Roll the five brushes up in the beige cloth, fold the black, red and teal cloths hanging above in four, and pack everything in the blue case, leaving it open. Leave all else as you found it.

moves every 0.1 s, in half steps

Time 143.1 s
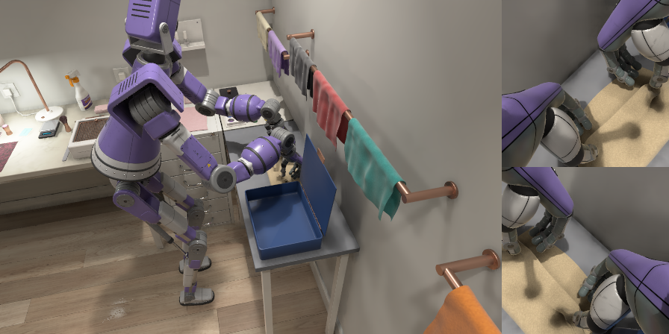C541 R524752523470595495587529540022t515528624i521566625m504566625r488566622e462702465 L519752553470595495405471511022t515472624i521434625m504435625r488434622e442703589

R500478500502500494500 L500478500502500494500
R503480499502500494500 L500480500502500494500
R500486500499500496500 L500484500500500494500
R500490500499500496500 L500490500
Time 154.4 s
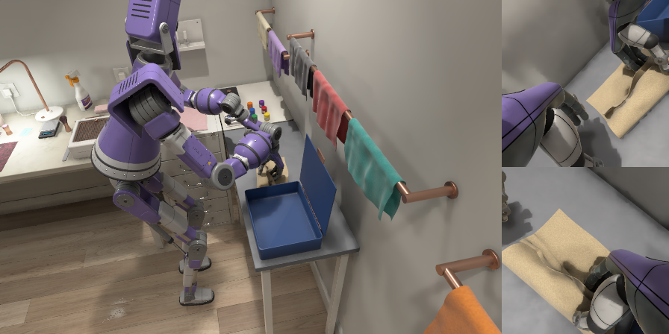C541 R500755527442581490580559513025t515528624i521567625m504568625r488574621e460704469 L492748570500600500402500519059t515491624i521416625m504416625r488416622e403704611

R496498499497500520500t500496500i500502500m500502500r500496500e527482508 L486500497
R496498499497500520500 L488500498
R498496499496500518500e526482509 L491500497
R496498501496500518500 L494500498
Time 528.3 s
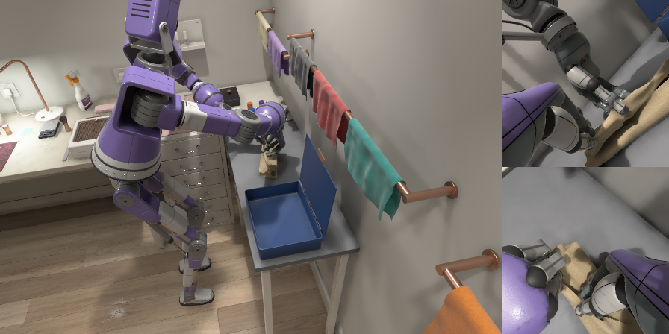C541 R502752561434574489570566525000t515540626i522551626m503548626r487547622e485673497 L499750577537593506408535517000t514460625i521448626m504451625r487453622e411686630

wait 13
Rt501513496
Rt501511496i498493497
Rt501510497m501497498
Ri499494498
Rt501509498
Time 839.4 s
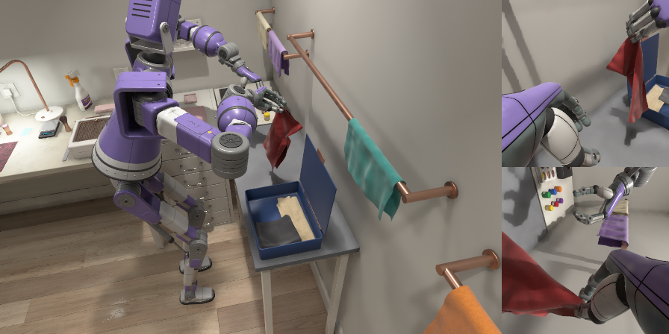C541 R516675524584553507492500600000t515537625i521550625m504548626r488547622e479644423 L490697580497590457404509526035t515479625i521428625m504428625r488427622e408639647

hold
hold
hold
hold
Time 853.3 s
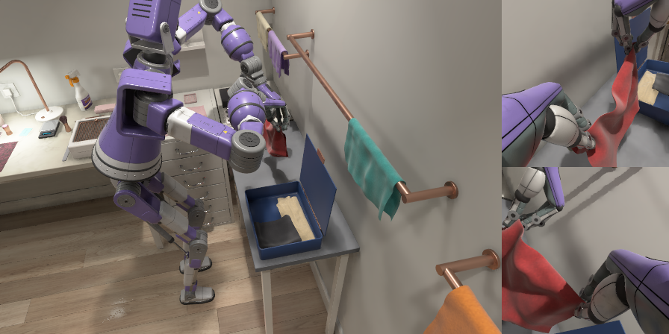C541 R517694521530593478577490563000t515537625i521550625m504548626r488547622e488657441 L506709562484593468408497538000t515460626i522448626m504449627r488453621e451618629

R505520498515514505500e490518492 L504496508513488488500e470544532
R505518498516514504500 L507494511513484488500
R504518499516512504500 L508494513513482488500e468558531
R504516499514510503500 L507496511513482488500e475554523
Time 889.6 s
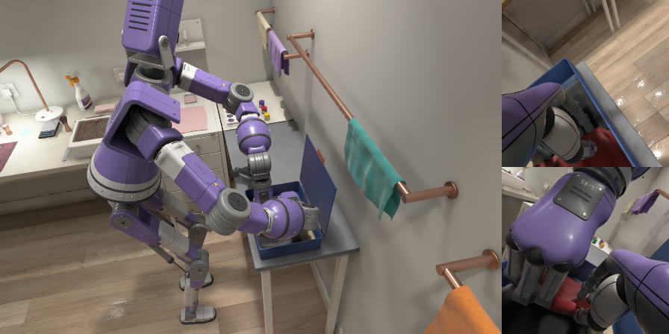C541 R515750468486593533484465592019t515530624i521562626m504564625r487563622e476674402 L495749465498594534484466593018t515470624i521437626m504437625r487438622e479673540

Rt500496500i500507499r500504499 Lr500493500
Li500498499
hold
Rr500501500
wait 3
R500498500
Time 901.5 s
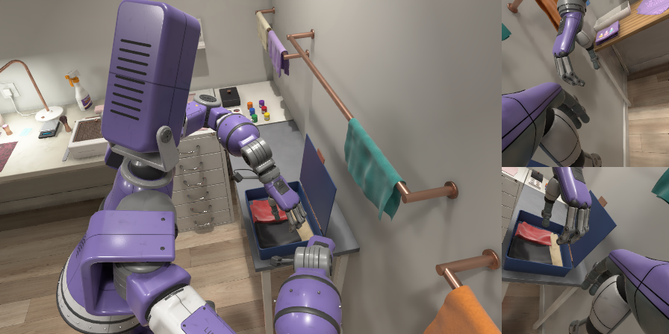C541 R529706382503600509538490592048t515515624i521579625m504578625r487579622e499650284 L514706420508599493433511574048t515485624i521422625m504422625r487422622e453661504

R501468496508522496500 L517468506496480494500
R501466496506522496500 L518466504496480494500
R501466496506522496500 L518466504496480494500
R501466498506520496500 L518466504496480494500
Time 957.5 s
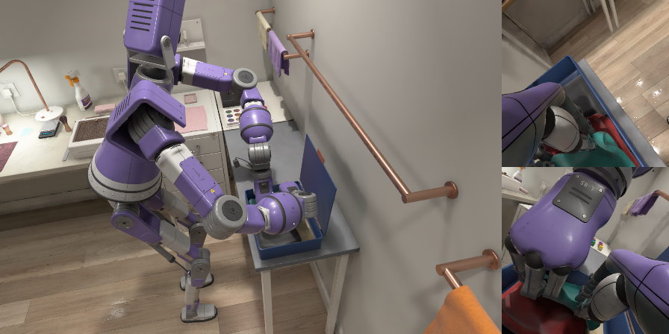C541 R515744474485594532484466593001t516537625i522552626m504554625r488547622e473680402 L495744471497594534484466593000t515462626i521448626m503449626r487453622e484661545

R505508481 L505508481e493522485
R504510482 L503508480e493522485
R502512482 L502510482e493522485
R502508482 L504510484e490520486
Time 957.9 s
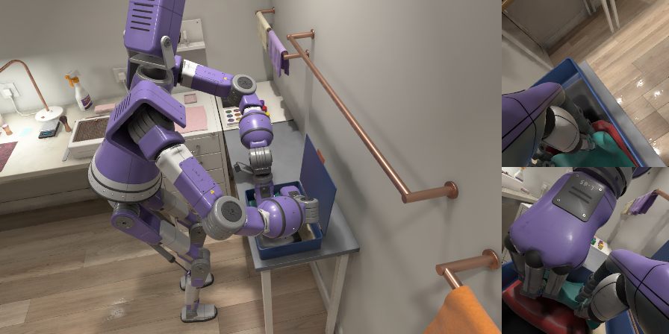C541 R516746471485594532484466593001t516537625i522552626m504554625r488547622e472680402 L496746467497594534484466593000t515462626i521448626m503449626r487453622e482666542

R502508482 L504510482e490520486
R504510484 L502508484e490520486
R502508488 L501506485e491520488
R503504492 L502504490e492516493
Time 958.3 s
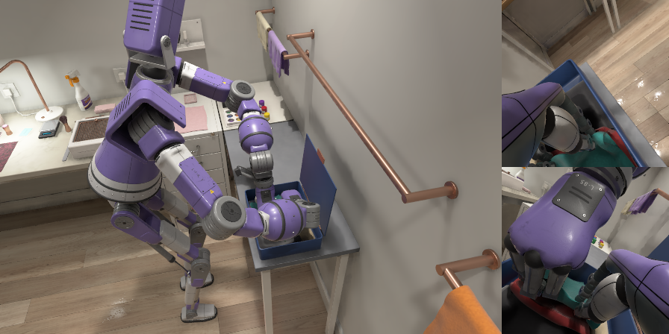C541 R516748468485594532484466593001t516537625i522552626m504554625r488547622e472680402 L497748464497594534484466593000t515462626i521448626m503449626r487453622e480670539

R500504494 Le492516497
L501502498
hold
hold
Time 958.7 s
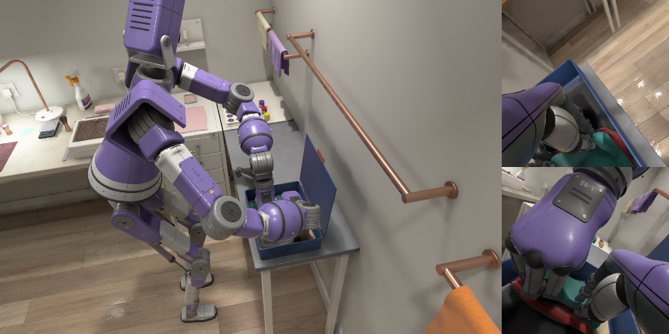C541 R516748467485594532484466593001t516537625i522552626m504554625r488547622e472680402 L497748464497594534484466593000t515462626i521448626m503449626r487453622e479672538

hold
Lm501505498
Rt500510497i499495498m500499499r500503500 Lt501490496i499503498m501501498r500497500
Rt500500499i499505500m500506500r500508500 Lt501500498i500494500m501493499r500488501
Rt500492499i499513500m500511500r500517500 Lt501509499i500485501m500486500r500485501
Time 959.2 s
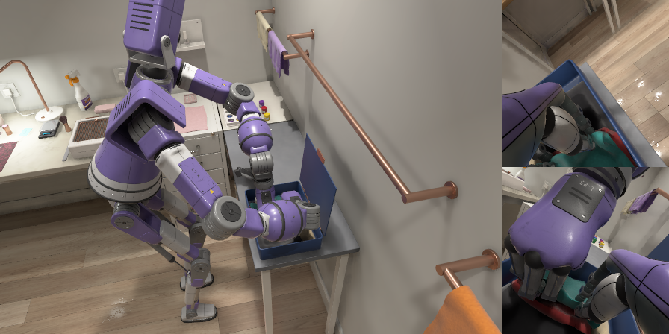C541 R516748467485594532484466593002t515538625i522553626m504556625r488550622e472680402 L497748464497594534484466593000t515462625i521446626m504447625r487448622e479672538

Rt500489499i499516500m501511500r500513500 Lt500512500i500487500m500486500r500484500
Ri500510499r500510500 Lt500510500i500492499r500491499
Ri500503499m500503500r500505500 Lt500504500i500498499
hold
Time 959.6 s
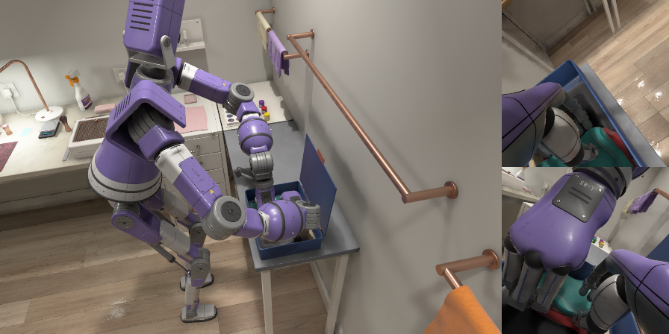C541 R516748467485594532484466593024t515527624i521567625m504566625r488565622e472680402 L497748464497594534484466593024t515473624i521434625m504433625r487434622e479672538

hold
hold
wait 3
R500498500 L500498500
R501496498 L501496498e497508503
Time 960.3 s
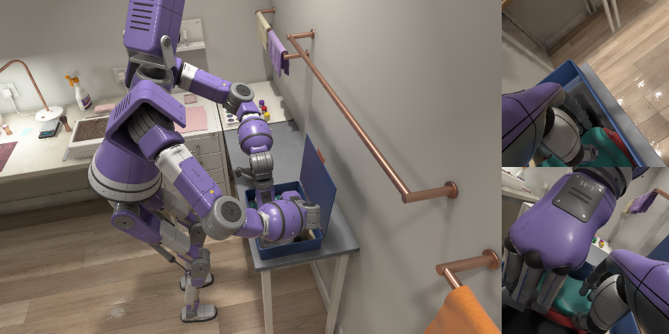C541 R516748467485594532484466593025t515527624i521567625m504567625r488567622e472680402 L497748464497594534484466593024t515473625i521434625m504433625r487433622e479672538

R501492496 L501490496e495512502
R502488494 L499488496e496510501
R504482495 L500482494e496504501
R502478494 L499480496e497504501
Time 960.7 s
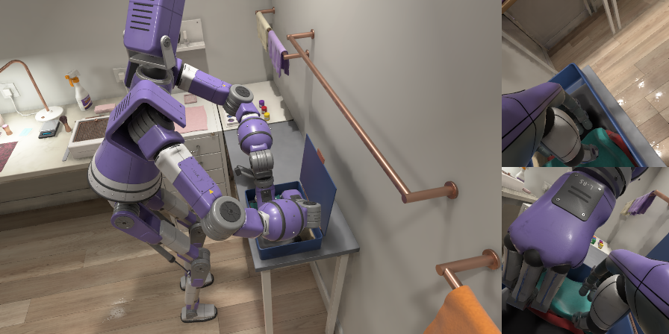C541 R517745466485594532484466593025t515527624i521567625m504567625r488567622e472679401 L497745463497594534484466593024t515473625i521434625m504433625r487433622e479674539

R503474492 L499474496e497506503
R501470492 L499472502e495512507
R501462492 L500464506e493512512
R497458490 L497462514e500502519
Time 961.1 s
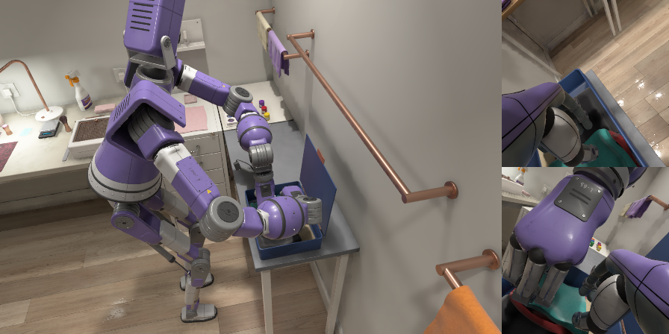C541 R517738464485594532484466593025t515527624i521567625m504567625r488567622e471676398 L497738463497594534484466593024t515473625i521434625m504433625r487433622e478676540

R495454490500502500500 L498458518498500499500
R494456487496504499500 L496458522496498499500
R494460481492506499500 L495458526492494497500
R494464476485510499500e487456466 L492462533488490498500
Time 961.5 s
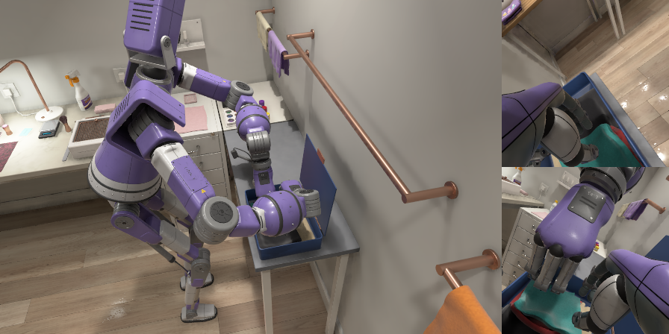C541 R516730461487595528487470595025t515527624i521567625m504567625r488567622e469670392 L496730468498595530481470594024t515473625i521434625m504433625r487433622e479674547

R494466470480516497500 L490466539484486498500
R493468466476518496500 L488468545478482496500
R491472465475518498500 L486472544476480496500
R491472465475518498500 L487472547474480495500
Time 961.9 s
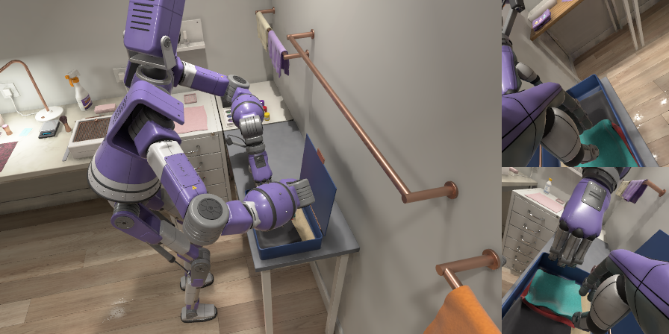C541 R515723454492599513499487599025t515527624i521567625m504567625r488567622e465660384 L493724476498599514469486594024t515473625i521434625m504433625r487433622e475675563

R493476468478518496500 L490476541478482496500
R494478470480516497500 L489478536480484497500
R497484480484512498500 L491486524485490499500
R498490487490506498500 L496492518490494498500
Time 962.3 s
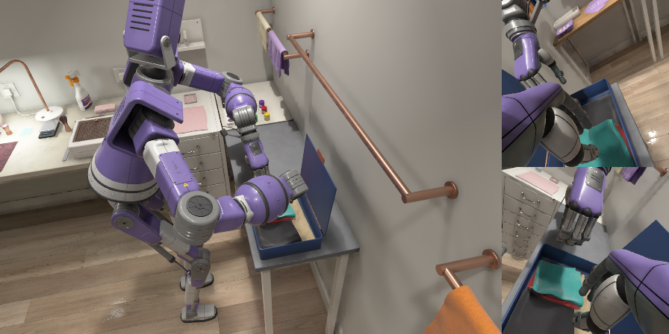C541 R514719448495600500509500600025t515527624i521567625m504567625r488567622e461654380 L492720482500600501460499591024t515473625i521434625m504433625r487433622e468678576

R501496492 L498496510496496499500
R499500497498500499500
hold
R500500500
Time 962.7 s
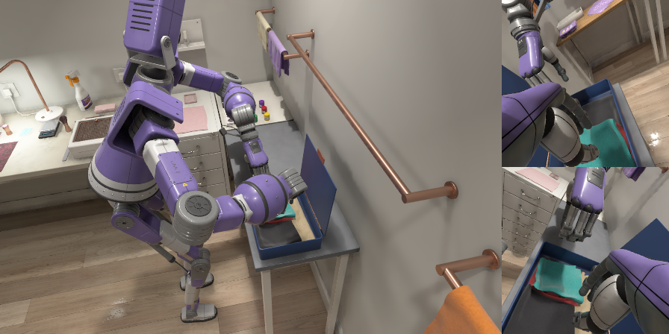C541 R513719447495600499509501600025t515527624i521567625m504567625r488567622e460654380 L492719483500600500458500591024t515473625i521434625m504433625r487433622e467678578

Rt500498500i500502500m500502500r500503500 Lt500501500i500499500r500499500
R500498500t500492500i500508500m500508500r500509500 L499500502t500506500i500494500m500494500r500493500
R498498499t500487500i500513500m500513500r500513500 L498500506t500512500i500488500m500488500r500488500
R494496500500502500500t500484500i500516500m500516500r500514500 L496498516t500516500i500484500m500484500r501486500
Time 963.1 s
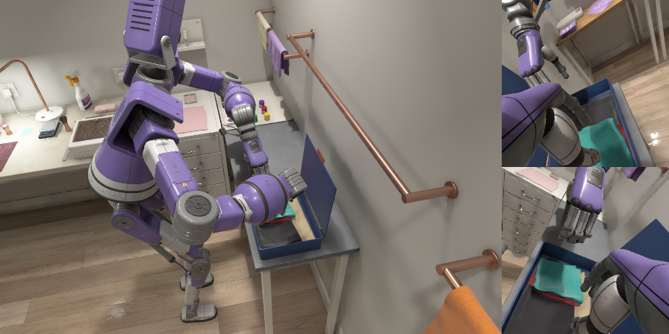C541 R513719447495600499509501600045t515517624i521577625m504577625r488578622e460653380 L491719484500600500458500591042t515481625i521424626m504424626r487424622e466678578

R492494499500504500500t500483500i500517500m500517500r500516500 L496496524500498500500t500517500i500483500m500483500r501484500
R488490498500504500500t500482500i500517500m500517500r500517500 L495494532500496500500t500517500i500483500m500483500r500483500
R486488497500504500500t500482500i500517500m500517500r500517500 L493494536t500517500i500483500m500483500r500484500
R485488499500506500500t500485499m500515500r500513500 L493494538500496500500t500517498i500485498m500484499r500486500
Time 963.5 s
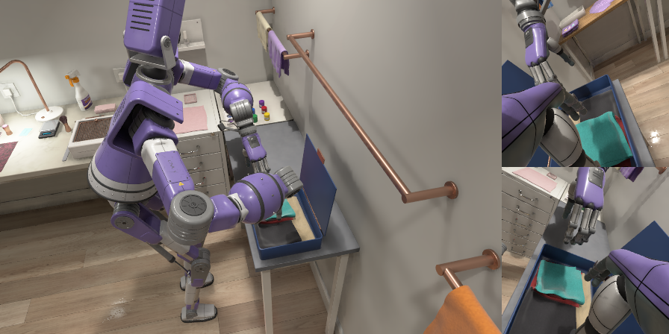C541 R511717447495600499513501599093t515493624i521601625m504600626r487600622e458652378 L490718490500600500457500590088t515504625i521400626m504402626r488402622e464677584

R484486498500506500500i500507499r500509500 L492492540i500491498r500491500
R484486498500506500500i500503499r500505500 L492492540499496502500m500495500r500493500
R484488496 L492492540
R488490498499504502500 L491494542500496500500e476480536
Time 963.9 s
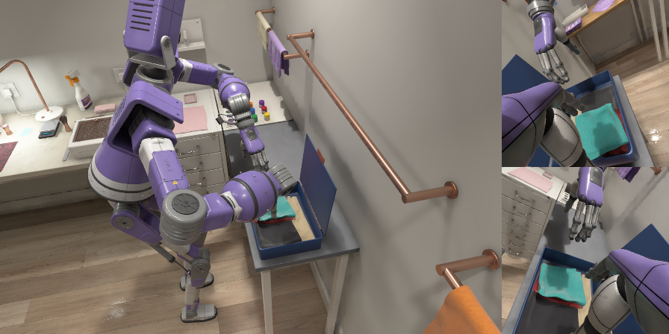C541 R508714446495600499516502599096t515488623i521604625m504606626r487607622e455649377 L489716498500600500455500589096t515512623i521395624m504394625r488393622e459675591

R491490497499504502500 L492494540
R492492497 L494494540500496500500
R494496500500502500500 L495494538
L493494536502496501500
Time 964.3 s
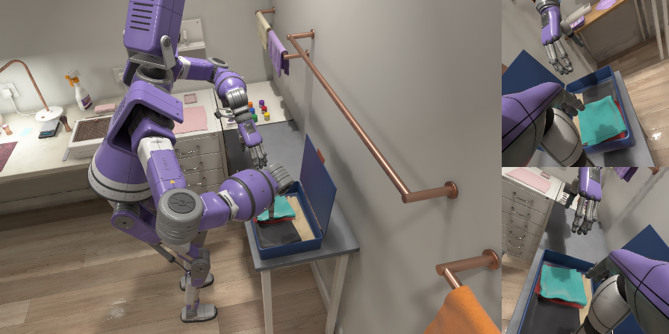C541 R506713446495600499518502598096t515488623i521605625m504606626r487607622e453647376 L487715507500600500452501588096t515512623i521395624m504394625r488393622e453671598

L493494531
L496496524
L496498516500498500500
hold
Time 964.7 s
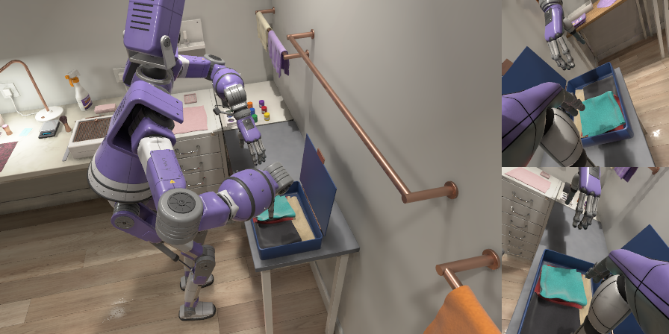C541 R506713446495600499518502598096t515488623i521605625m504606626r487607622e453647376 L486714511500600500451500587096t515512623i521395624m504394625r488393622e450669602

hold
hold
hold
B495500500
B484500500
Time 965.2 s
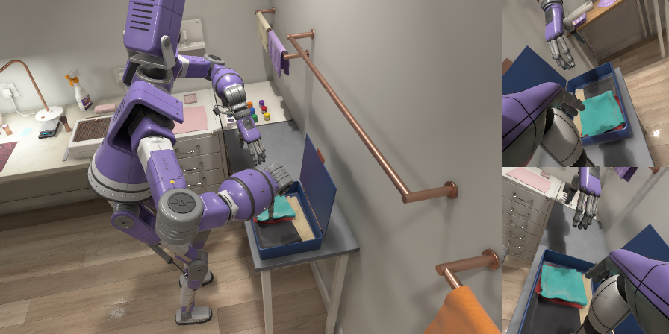C541 R506713446495600499518502598096t515488623i521605625m504606626r487607622e453647376 L486715511500600500451500587096t515512623i521395624m504394625r488393622e449669602

L498498499 B468500500
B453500500
L492496499 B443501500
B440501499
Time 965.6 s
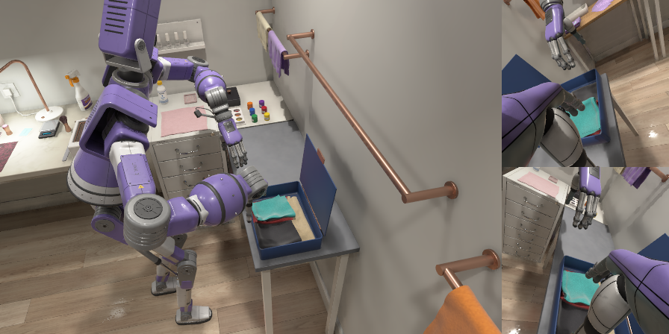C541 R486713443495600499518502598096t515488623i521605625m504606626r487607622e436647373 L466714508500600500451500587096t515512623i521395624m504394625r488393622e433669600

B441500499
B449500500
B461500500
B477500500
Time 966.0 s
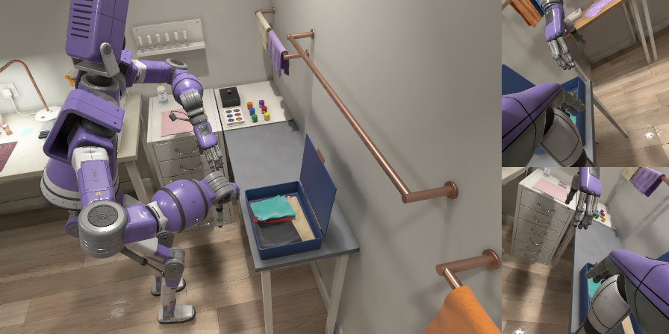C541 R466713439495600499518502598096t515488623i521605625m504606626r487607622e415647369 L446714504501600500451500587096t515512623i521395624m504394625r488393622e412669596

hold
R508504501
hold
hold
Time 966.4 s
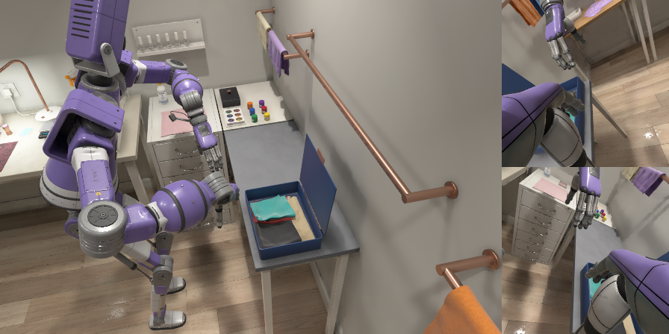C541 R467713439495600499518502598096t515488623i521605625m504606626r487607622e413647369 L447714504500600500451500587096t515512623i521395624m504394625r488393622e410669596

hold
hold
hold
hold
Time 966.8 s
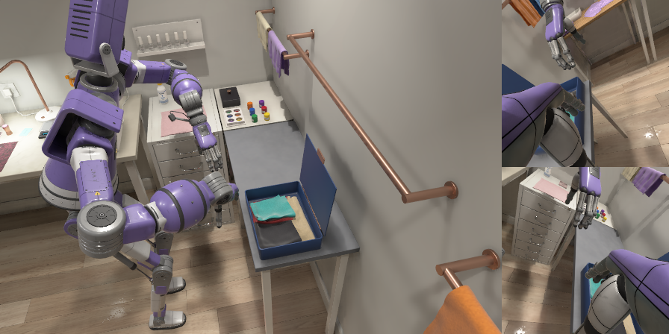C541 R466713439495600499518502598096t515488623i521605625m504606626r487607622e413647369 L447714504500600500451500587096t515512623i521395624m504394625r488393622e410669596

hold
hold
hold
hold
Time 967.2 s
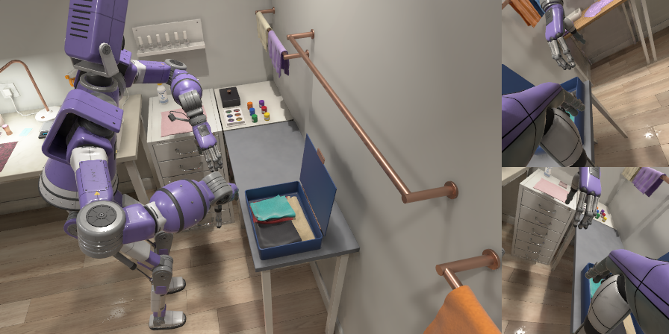C541 R466713439495600499518502598096t515488623i521605625m504606626r487607622e413647369 L447714504500600500451500587096t515512623i521395624m504394625r488393622e410669596

hold
hold
hold
hold
